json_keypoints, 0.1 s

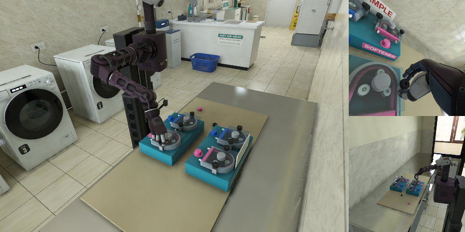R 369 -558 116, -3 -3 -100, 77 -64 0, 29, tips 12 19 104, 20 60 105, 5 61 106, -9 34 51, -18 33 46. Base. Camera 718 -1154 691, -36 76 -55, 92 40 -5
{"arm": {"points": [372.4, -554.6, 235.8, 350.1, -542.2, 116.0, 387.9, -573.7, 115.8], "thumb": [12.1, 18.5, 104.2], "index": [19.9, 59.8, 105.3], "middle": [5.3, 60.7, 105.5], "ring": [-8.6, 33.6, 51.2], "little": [-18.4, 33.4, 46.0]}, "base": [0.0, 0.0, 0.000]}

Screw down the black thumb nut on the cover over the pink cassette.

{"arm": {"points": [372.5, -554.5, 235.8, 350.0, -542.1, 116.0, 388.1, -573.8, 115.8], "thumb": [11.7, 18.2, 104.2], "index": [19.9, 60.8, 105.3], "middle": [5.2, 60.9, 105.5], "ring": [-8.5, 33.7, 54.0], "little": [-17.4, 32.4, 49.0]}}
